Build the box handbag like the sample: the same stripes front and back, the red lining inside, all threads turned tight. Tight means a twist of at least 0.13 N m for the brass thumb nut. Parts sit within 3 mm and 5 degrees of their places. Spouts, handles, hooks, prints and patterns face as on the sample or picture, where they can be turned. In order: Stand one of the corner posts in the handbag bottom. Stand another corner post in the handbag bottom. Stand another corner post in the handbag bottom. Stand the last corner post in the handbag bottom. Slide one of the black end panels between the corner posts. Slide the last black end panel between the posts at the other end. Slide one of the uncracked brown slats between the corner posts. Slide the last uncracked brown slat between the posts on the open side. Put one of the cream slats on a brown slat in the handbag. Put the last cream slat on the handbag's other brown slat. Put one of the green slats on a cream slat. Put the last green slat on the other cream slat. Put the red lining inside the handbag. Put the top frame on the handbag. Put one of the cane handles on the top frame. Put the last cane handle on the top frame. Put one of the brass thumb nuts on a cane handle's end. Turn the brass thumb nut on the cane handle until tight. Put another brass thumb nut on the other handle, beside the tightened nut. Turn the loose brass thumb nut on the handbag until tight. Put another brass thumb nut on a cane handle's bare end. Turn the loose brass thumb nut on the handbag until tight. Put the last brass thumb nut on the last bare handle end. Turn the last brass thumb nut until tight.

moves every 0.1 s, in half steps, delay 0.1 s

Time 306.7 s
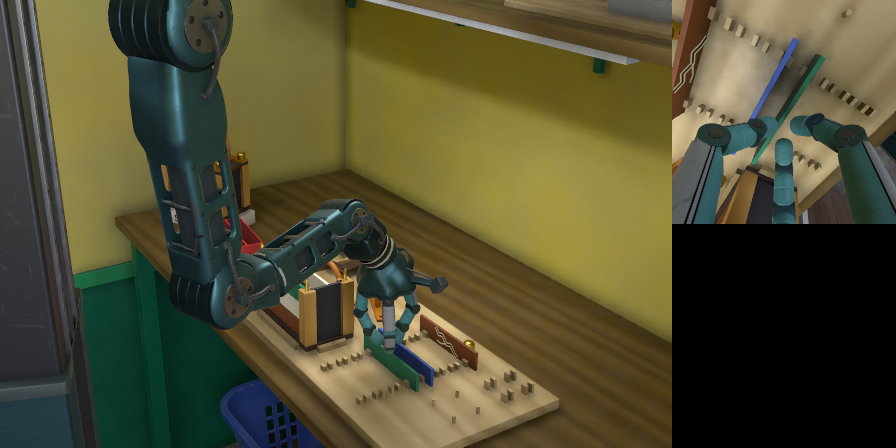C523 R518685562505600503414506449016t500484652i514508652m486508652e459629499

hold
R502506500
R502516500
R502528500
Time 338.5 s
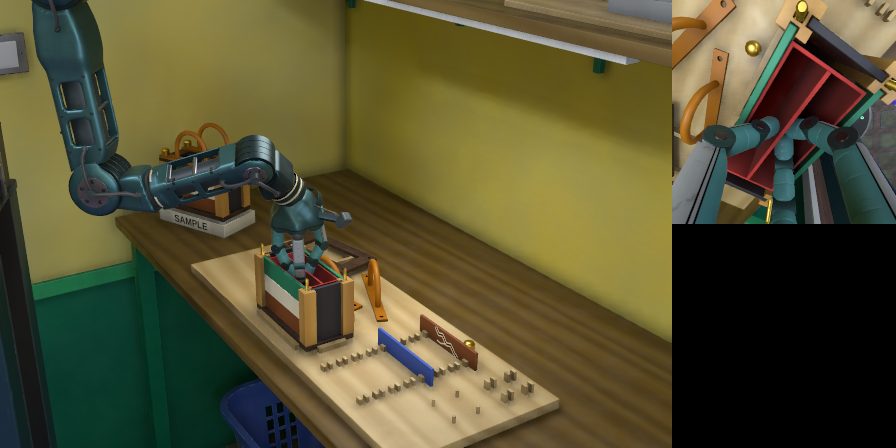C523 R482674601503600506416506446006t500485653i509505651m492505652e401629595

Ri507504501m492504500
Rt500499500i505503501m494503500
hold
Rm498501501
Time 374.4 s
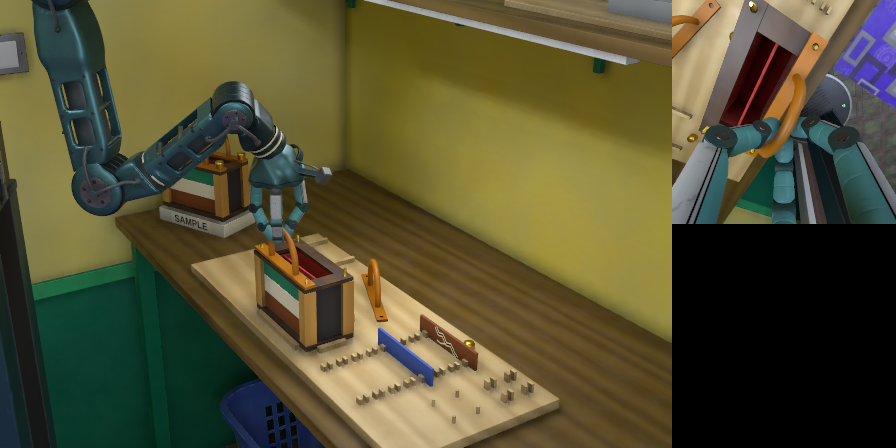C523 R473652595501600500414500449009t500487653i511506653m489506653e402629595

hold
R500500502
hold
hold
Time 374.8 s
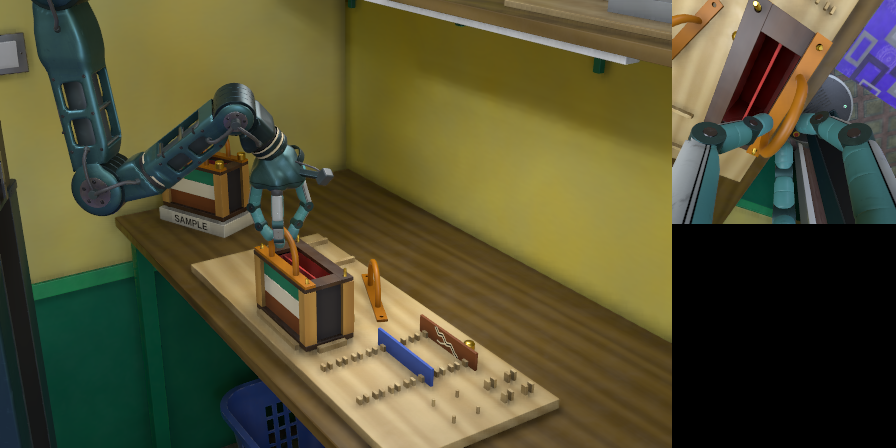C523 R474653596501600500414500449026t500478653i519511653m481511652e402629595

hold
R500484500
R500466500t500499500i501501500m499501500
R502448501500496498500
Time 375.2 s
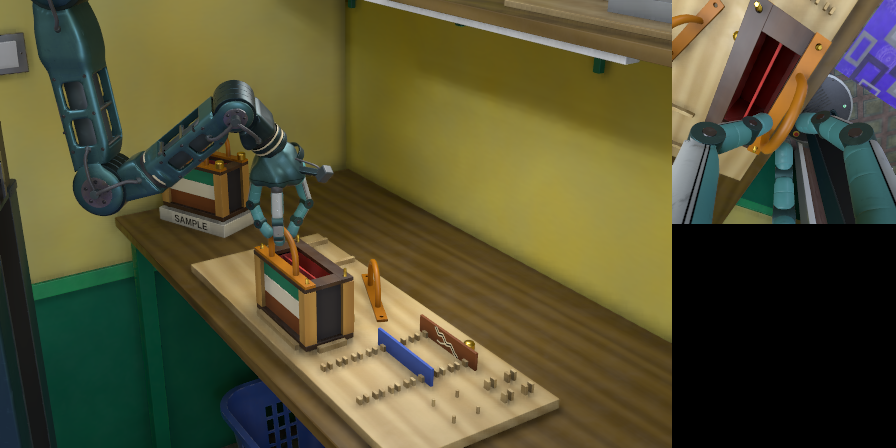C523 R474649596501600500414501449027t500478653i519511653m481511652e404629594

R505442503499486496500
R510458508499464486500
R515482511496442474500
R516498515491430463500
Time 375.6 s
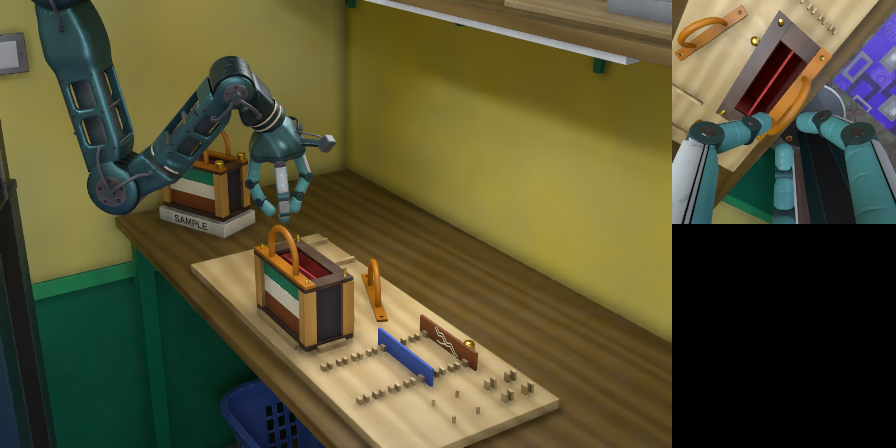C523 R476641597511599500430508429029t500477653i520511653m480511652e408628593

R518500516487424456500
R519500518482424451500
R521502517475426449500
R521504517469430450500
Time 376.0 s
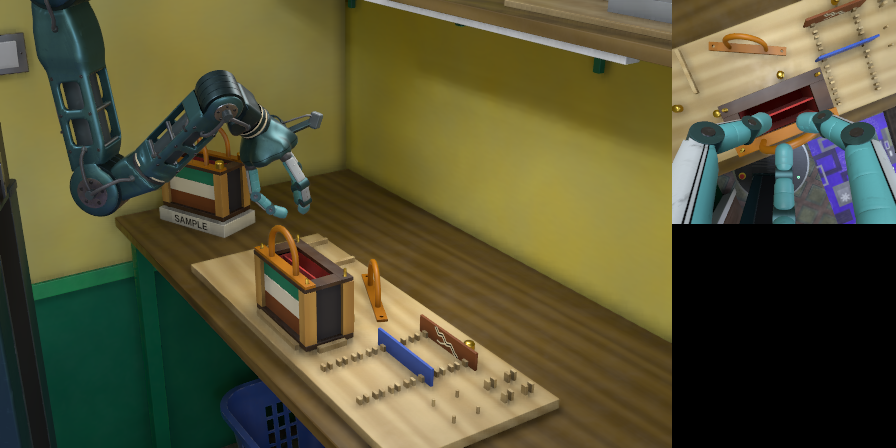C523 R481641601545589502483511402029t500477653i520511653m480511652e399629595

R522504515463432451500
R523502517457434453500
R525502517452436456500
R525502518445436460500
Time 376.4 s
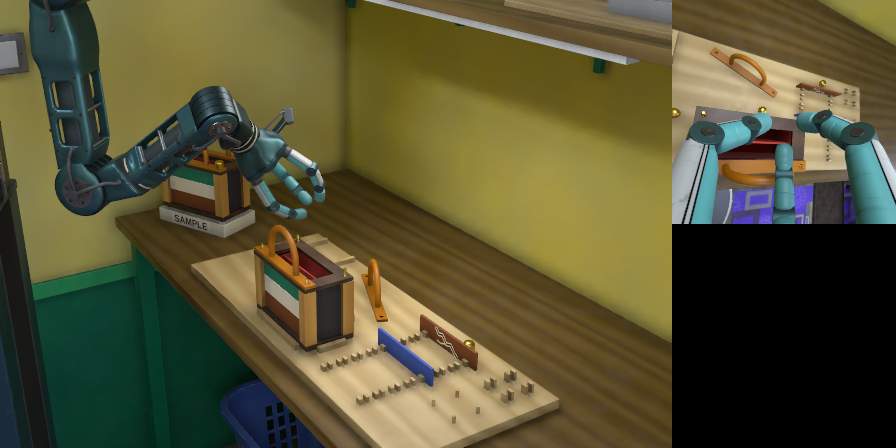C523 R487641604571570506530478407029t500477653i520511653m480512652e394629596

R528502520440438466500
R528500520437442470500
R528500520434444475500
R528500520431446478500
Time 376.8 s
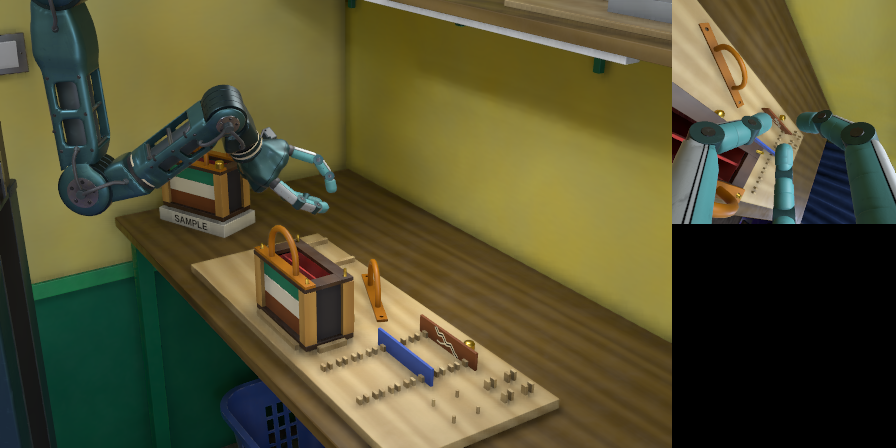C523 R493641609582556511553433447029t500477653i520511653m480512652e397629596

R530500519427446481500
R530500519426448483500
R530498519427450487500
R528500520426450492500
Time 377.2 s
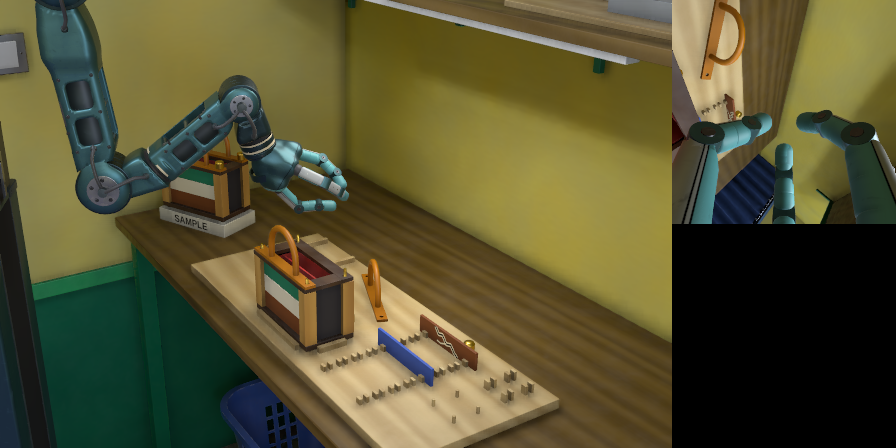C523 R499641613584553514551415512029t500477653i520511653m480512652e403629597

R528498520424448494500
R530498519425446496500
R530498519426446500500
R530500519430446507500
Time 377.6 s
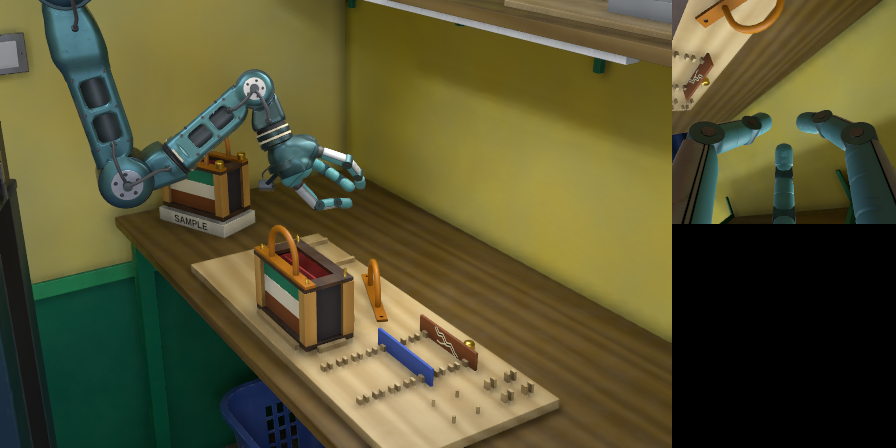C523 R505641617579559516532438571029t500477653i520511653m480512652e411628601

R530502519432444515500
R529516517434440525500
R527532518438440534500
R527550516447440544500
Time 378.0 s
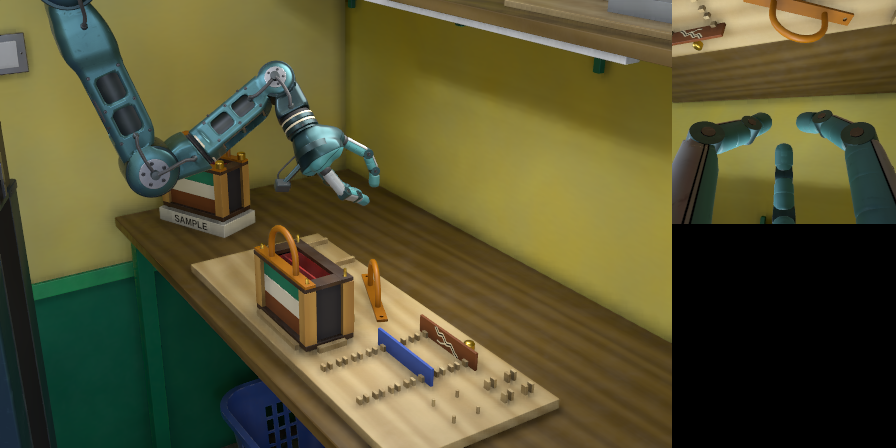C523 R511645621560579514500483599029t500477653i520511653m480512652e421624607

R527562516453440551500
R526570514460438555500
R524574515467440558500
R519580512478448551500
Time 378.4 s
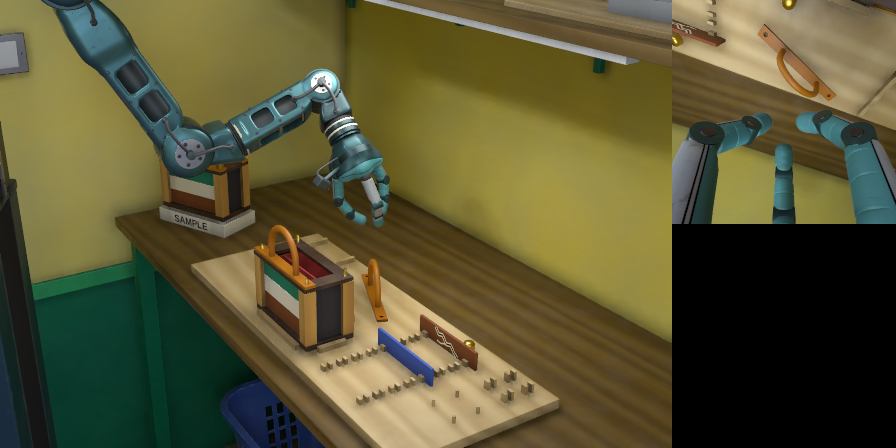C523 R516660625519598505458504590029t500477653i520511653m480512652e437616613

R515580509487460538500
R505562505493476522500
R500536502
R498516500500498500500
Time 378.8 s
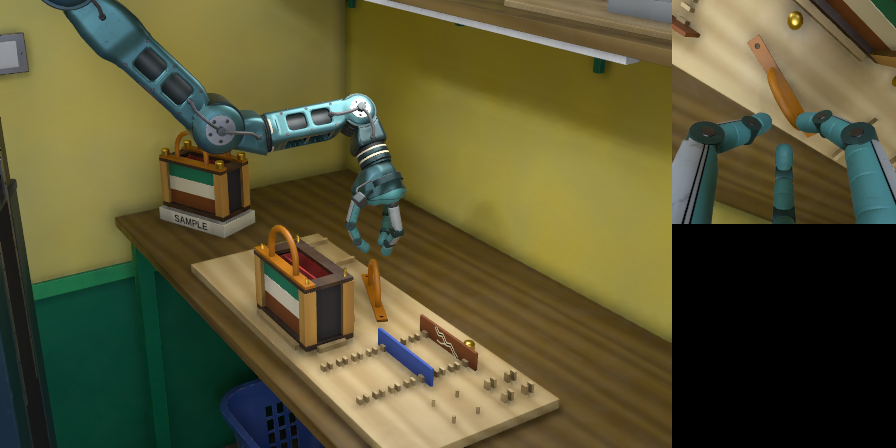C523 R517673626499600500440500580029t500477653i520511653m480512652e446609616

hold
hold
hold
R500504500
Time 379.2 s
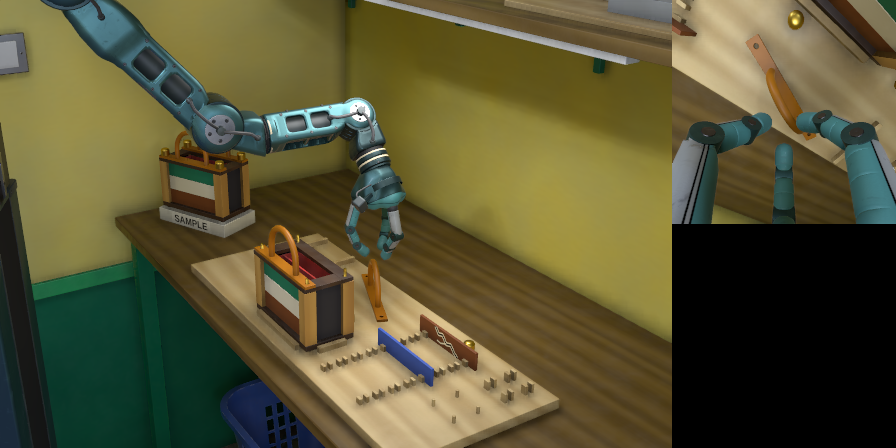C523 R517673626500600500440500580029t500477653i520511653m480512652e445610616

R500510498
R500522498
R502532500
R502536500
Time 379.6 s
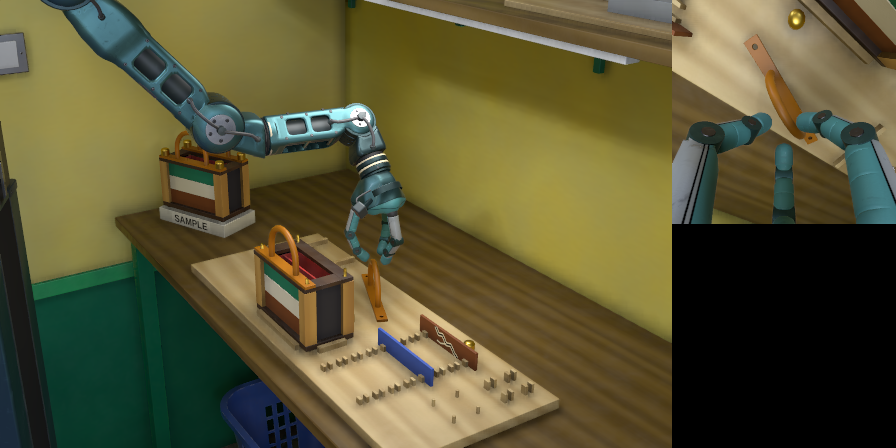C523 R517678626500600500440500580029t500477653i520511653m480512652e446609616

R500534500t500504500i497498500m502499500
R500526500t500506500i495497500m507496500
R500516500t500506500i495497500m509495500
R500506500t500506500i495497500m505497500
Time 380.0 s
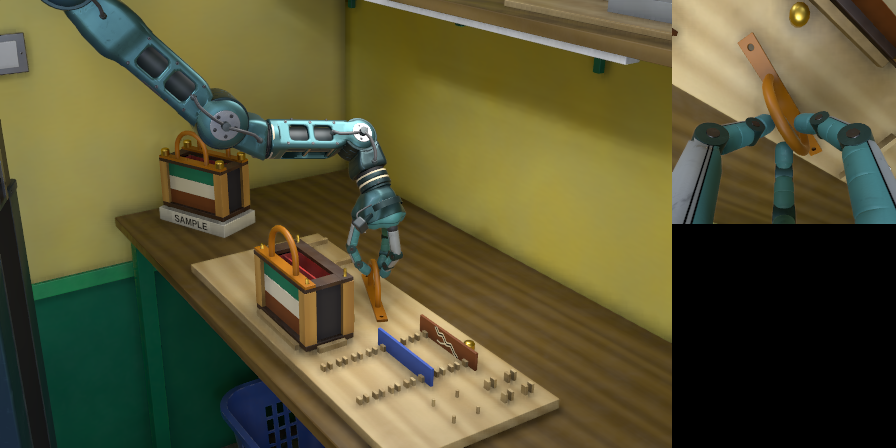C523 R517684626500600500440500580018t500483653i516509653m485509653e448608617

R500502500t500503499i497498499
Rt500505498i494497497m505497497
Rt500502500i497498500m502499500
Rt500502500i497498499m503498499
